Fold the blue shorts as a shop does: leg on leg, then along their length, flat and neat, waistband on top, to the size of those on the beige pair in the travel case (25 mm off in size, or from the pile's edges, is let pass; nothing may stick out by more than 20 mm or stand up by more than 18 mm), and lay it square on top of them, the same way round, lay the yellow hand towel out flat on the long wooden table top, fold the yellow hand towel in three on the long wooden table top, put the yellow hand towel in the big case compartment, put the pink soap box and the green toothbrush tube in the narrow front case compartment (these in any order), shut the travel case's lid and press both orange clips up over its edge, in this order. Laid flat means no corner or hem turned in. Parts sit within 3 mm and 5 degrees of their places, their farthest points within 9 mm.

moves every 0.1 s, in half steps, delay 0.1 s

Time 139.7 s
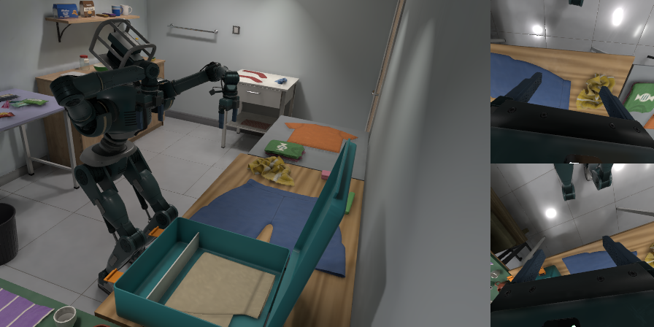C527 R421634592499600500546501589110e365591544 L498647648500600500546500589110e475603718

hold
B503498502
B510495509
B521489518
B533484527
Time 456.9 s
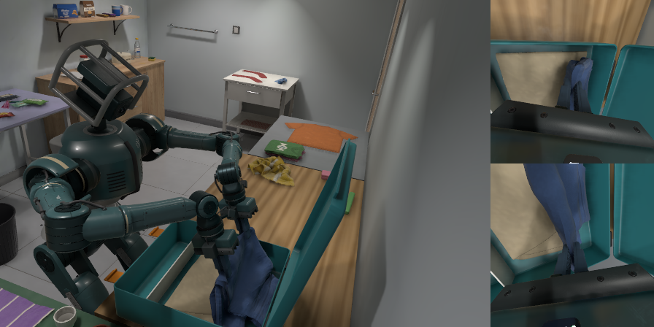C527 R506676435532594489590466471008e425618402 L521675479531594489581468451008e501633558

R466518521 L466516521
R464522518501502503500 L464520518501500503500
R463524515502502504500 L464524518
R465528511502500504500e488502493 L466526514502500504500
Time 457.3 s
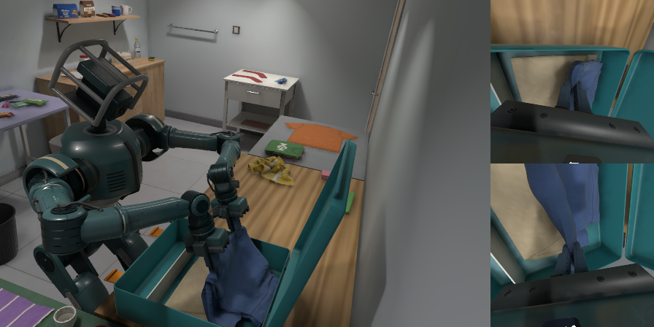C527 R499680440530595490590468470008e424618401 L514679483530595490582469451008e501635563

R467528508 L466528510502500504500
R467528504501500503500 L465528504502500504500
R467530501501500505500 L466530502502500504500
R472528497 L471526498502500504500
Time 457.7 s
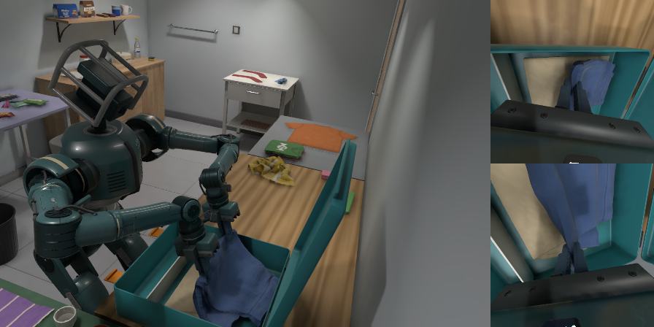C527 R493685441528595491590470470008e421619399 L508684485528595491582471451008e501638565

R480520497501500503500 L480520497501500503500
R489510498 L489510498
hold
hold
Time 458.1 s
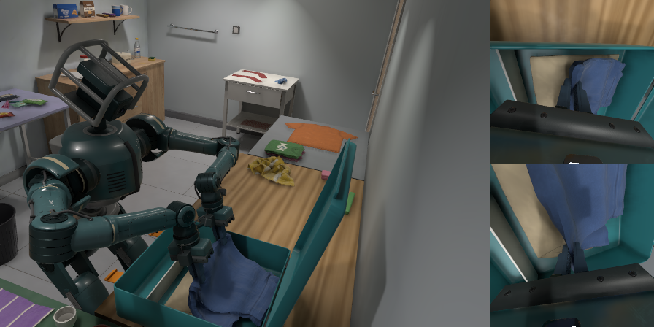C527 R489689441526596491591472470008e419621397 L504689485527596491583473451008e501641564

hold
R497504501 L497504501
R493508503 L492508502
R488514504 L485514505501502503500
R485518505501500503500 L484518507
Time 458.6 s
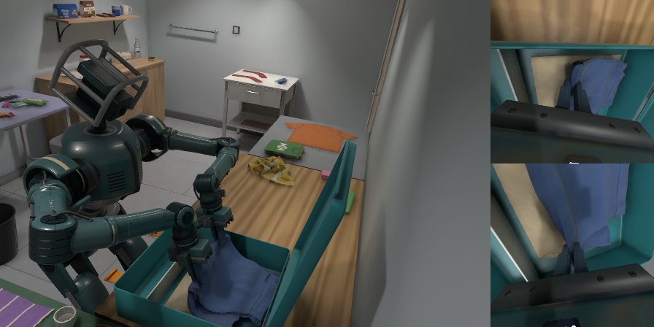C527 R488690441526596491591472469008e419622397 L502690485526596491583473451008e501641564

R482522506 L483522508
R484524507 L483522508502500501500
R484524507 L481522507
R484522507499498502500 L481522507
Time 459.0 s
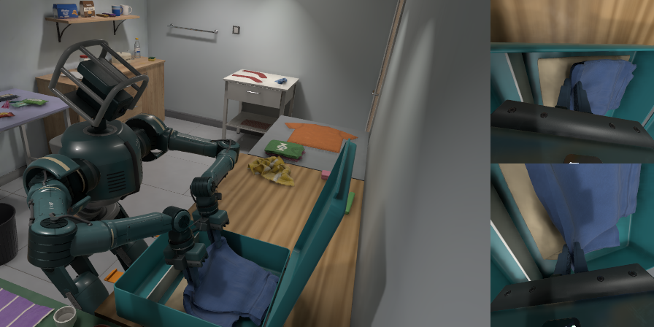C527 R484695442525596492591474469008e418623396 L499694487525596492583474450008e501644564

R484522507501498503500 L484524507501502503500
R486524508 L486524508
R484526507 L484524507501500503500
R484524507501500503500 L484524507501500503500
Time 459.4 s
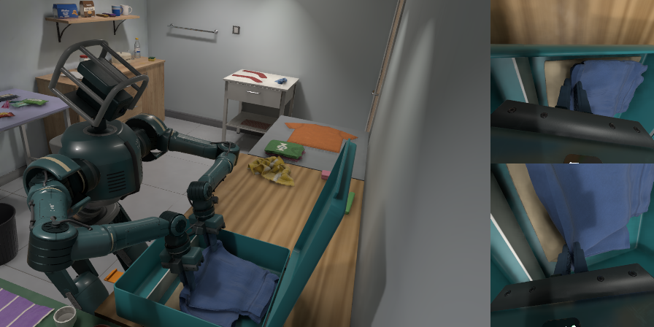C527 R481700444524597492592475470008e418626396 L496699488524597492583475449008e501647565

R485522505 L484522507501500503500
R484520507502500504500 L481520507502500504500
R484518504 L482516506
R486512503 L486512503501500503500
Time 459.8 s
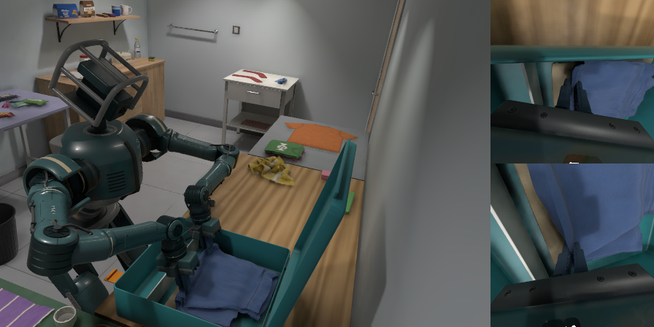C527 R478705445522597493593477470008e418628396 L492704489522597493583477449008e501649566

L492506502
R497502501499500502500
hold
hold
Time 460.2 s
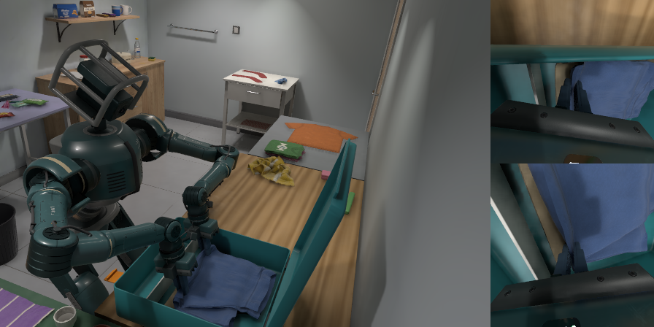C527 R476706446522597493593477470008e418629395 L491705490522597493583478450008e500650566

R496500495502500504500 L496502495502502504500
R494502491503500507500 L494502491503502507500
R491502488503502507500e494494499 L490502489503502507500
R490502489501500505500 L490502489503502507500
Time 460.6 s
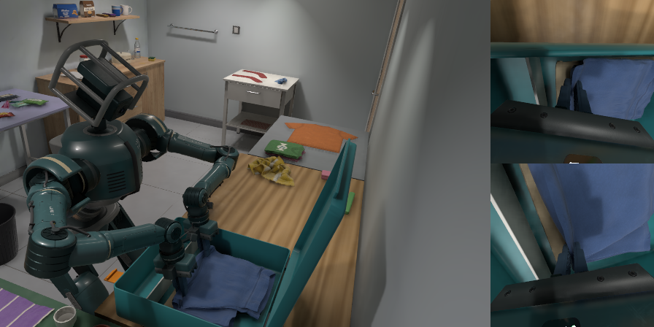C527 R476706444519598494593480470008e417629395 L490705488519598494584481449008e500651564

R494502494500500504500
R497502498 L497500498501502503500
L500500500
hold
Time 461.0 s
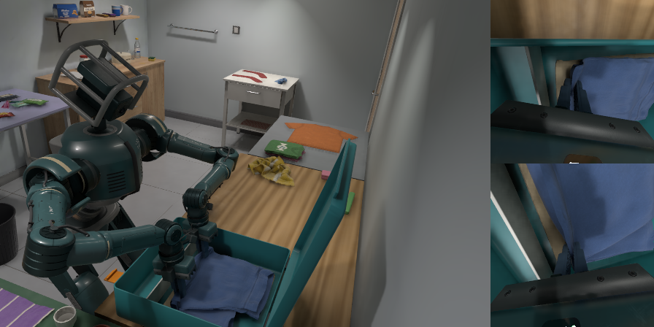C527 R475706443517598494594482470008e417628395 L489705487516599495583484447008e500651562

R498500499500500500510 L500500500500500500505
R496502500501500503500 L496500502
R495500501501500505505 L493500503501502503507
R493500503501500505500 L493500503501502505500
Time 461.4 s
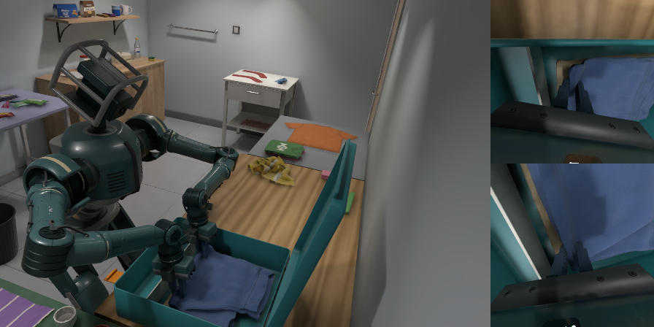C527 R474706443515599495594484470019e416628395 L489705488516599495583484447017e500651563

R493498503502500504507 L495500501501502505506
R493498503502500504500 L495498501501502505500
R497496501502500504500 L497494501502502504500
R499488502501500505500 L499488502502500504500e503484499
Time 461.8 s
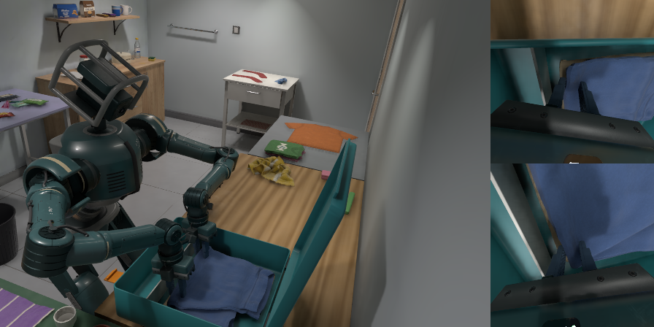C527 R473706444513599496594487469026e416628395 L487705488512599496583487446026e500651563

R500480500 L500482500e503484499
R500476500 L500478500
R503474499 L503474499501500503500
R508472498 L508472495
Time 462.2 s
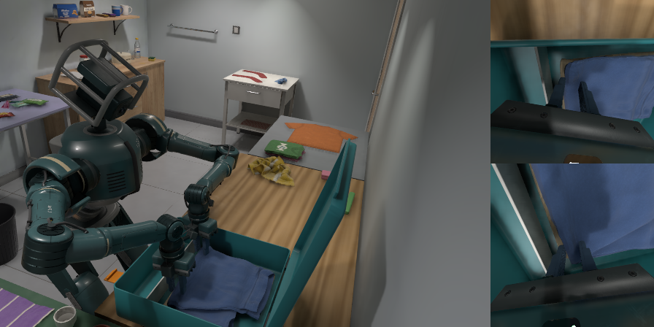C527 R473702444510599497595489469026e416626395 L487701488511599497583489446026e500649563

R515472495500500500497 L515472495500500500497
R519470493500500500497 L520472494500500500497
R521470492 L521470492500500500500
R515480495 L515480495
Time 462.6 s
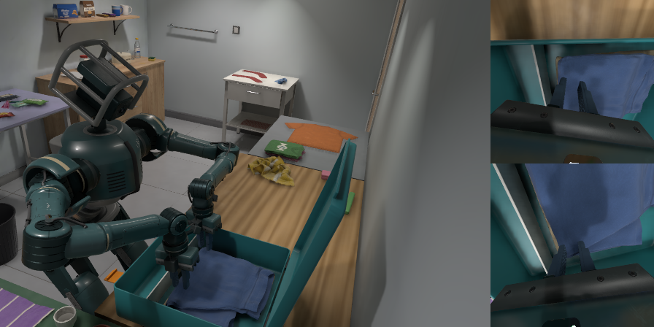C527 R476696443510599497595489469023e416624395 L491695487510599497584490446023e501646562

hold
L502500501
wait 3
R516500489497502501497 L499502502503500499500
R532500478496502500492 L498502503505500499495
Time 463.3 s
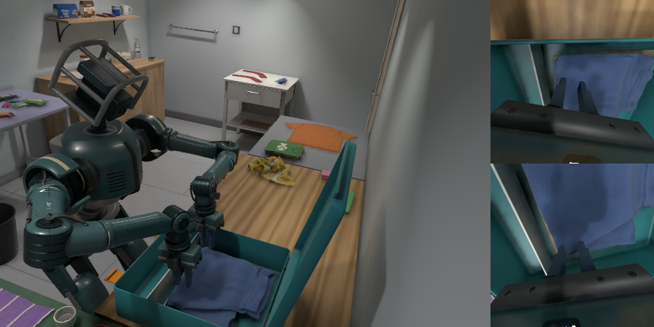C527 R477694442510599497595489469023e417623396 L492693486510599497583490446023e501644562

R551500466492504498500 L497504505510500499500
R561500458490506496494 L498506508512500500494
R566500454489506495500e531494519 L496508510514500499500
R565502455489506495500 L496508510514500499500
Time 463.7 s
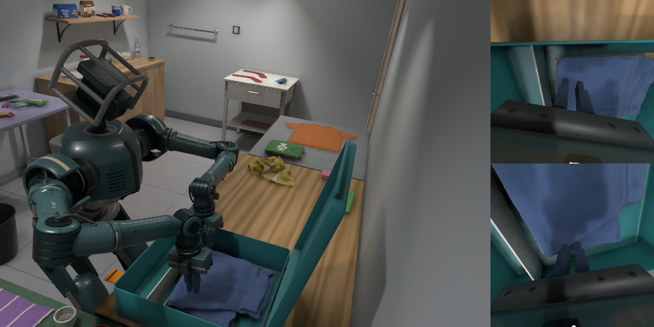C527 R487694436511599491593486467008e421623398 L491694488510599503583493445014e501644560

R561506458489504498500 L496510510
R557516457490502501492 L498514508
R553524460489502503500 L498518508
R545530464489502503500 L496518507
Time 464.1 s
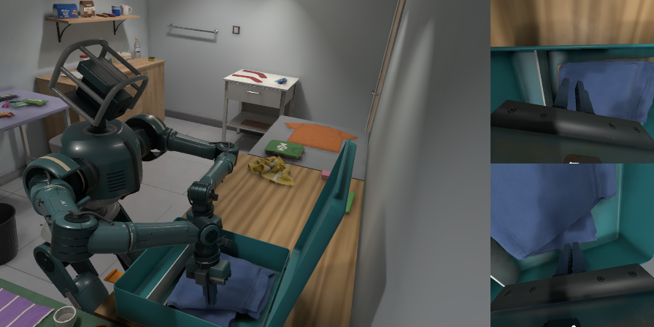C527 R499696426512598484592483466000e428624402 L491696490511599509583496445014e500644558

R534532471 L496520507
R522530476496500500500 L497520505
R514526481 L498522503
R509524485 L499522502
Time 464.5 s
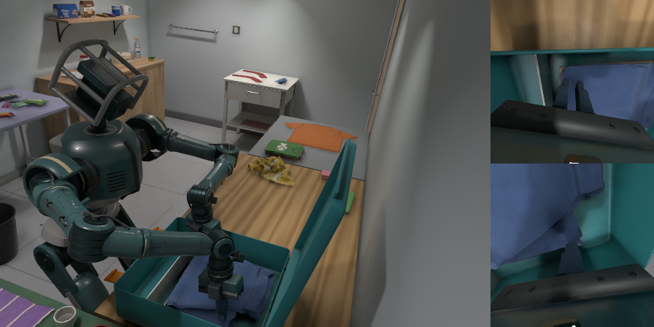C527 R507702420510597478592483466000e434628406 L490700491511599509583496445014e500646559

R506520490 L499520502
R501516494 L500514500
L500508500
hold
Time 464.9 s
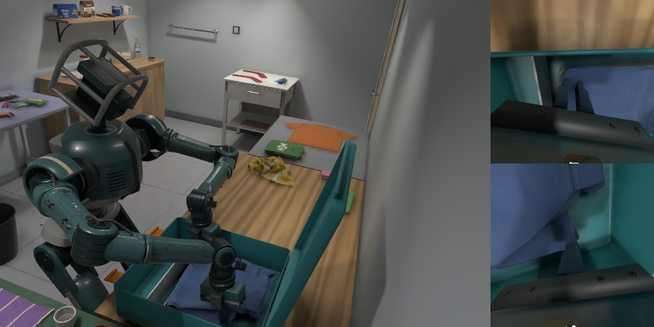C527 R508707418510597478592482466000e435630407 L490704491511599509583496445014e500648560

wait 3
R500500500 L500500500
R501502498 L500502500
R501504498 L500504500
R499506497 L500506500
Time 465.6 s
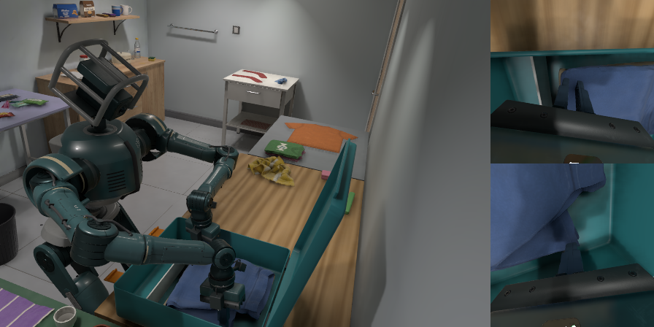C527 R508707417510597478592482466000e435630406 L490705491511599509583496445014e500648559

R498506499 L500506500500500500497
L500504500500500500508
R501504498 L500504500
R501506498 L500504500
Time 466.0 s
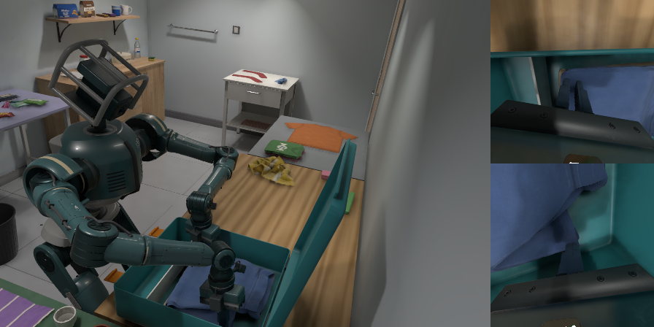C527 R508708417510597478592482466000e435631406 L490706491511599509583496445011e500649559

R501506498 L500506500
hold
R500502500 L500504500
R500504500 L500504500
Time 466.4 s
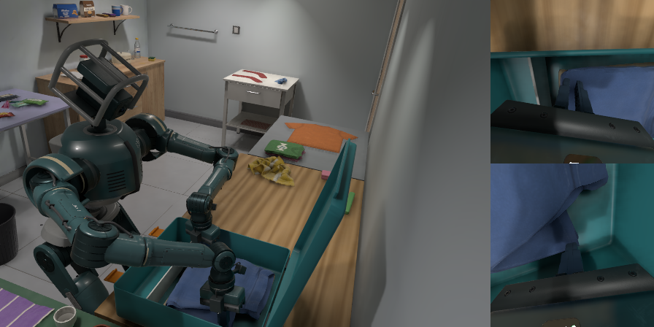C527 R508709417510597478592482466000e435631407 L490707491511599509583496445012e500649559

hold
L500502500
R498502499 L500502500
hold
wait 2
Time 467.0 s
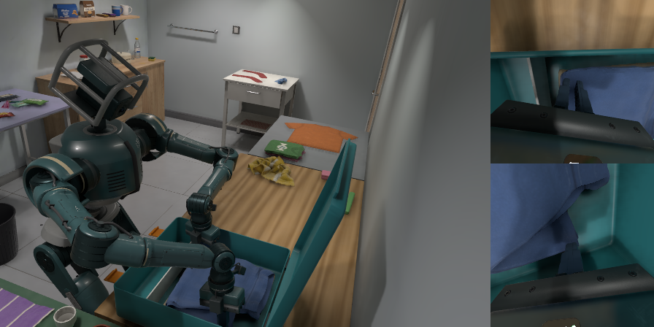C527 R508709417510597478592482466000e435632406 L490707491511599509583496445012e500650559

R500486500 L501488498
R501470503 L500472496
R499450506 L500452496
R495438511 L500440496
R496430514503500499500 L502434497499506502500
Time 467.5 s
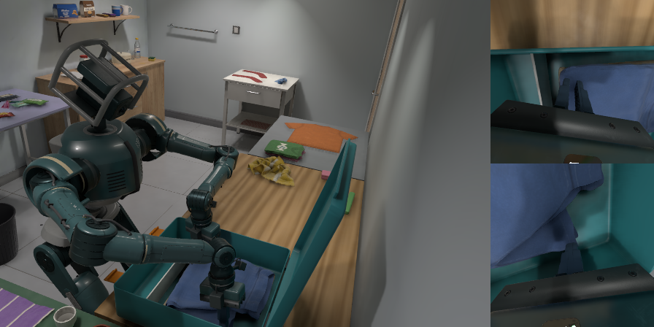C527 R508704417510597478592482466000e434629406 L490702491511599509583496445012e500647559

R496430518505500499500 L504434498499514502500
R495426523508498498500 L507430500496522502500
R493424526514498497500 L510428504493530503500
R494426529515498495500 L510430506492534505500
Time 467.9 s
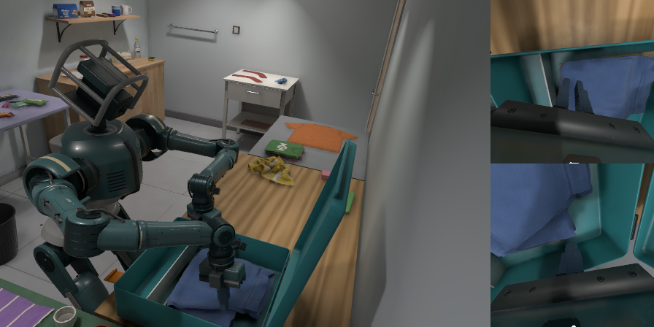C527 R507689421512598481592482466000e432623405 L491688490510599507578496438012e501640559

R495434532514498497500e490484496 L511438509492534505500e502462527
R495450535511496497500e491480499 L512454512495534504500e501458529
R498466534511496497500e495482501 L512470515496534502500e501470529
R501480533508496498500 L510482518497534501500
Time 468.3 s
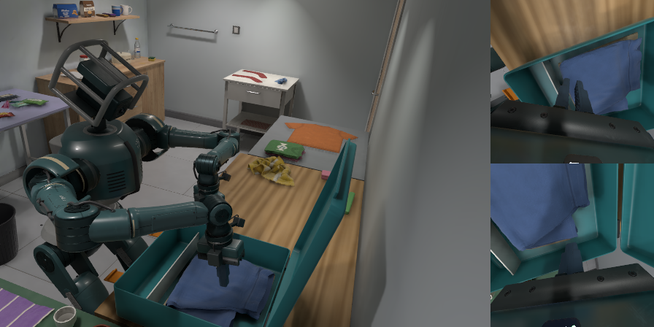C527 R506675428515598491592483466000e429618404 L493675492507600499561495421012e501633565

R505486534507494500500 L511488521497534501500
R506488536505492499500 L512492526500534500500
R505490538504492500500 L515494530500534500500
R507492542504492500500 L514494534501534498500
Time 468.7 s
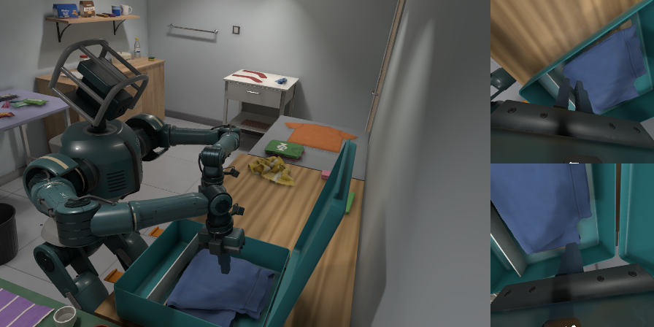C527 R507671434516599497594484469000e429617405 L495672496506600496539494408012e502631571

R510492541504492500500 L515494537501534498500
R512494542504492498500 L517494538500534500500
R512494542504492498500 L517494538500536500500
R511496544504492500500 L517496541501536498500
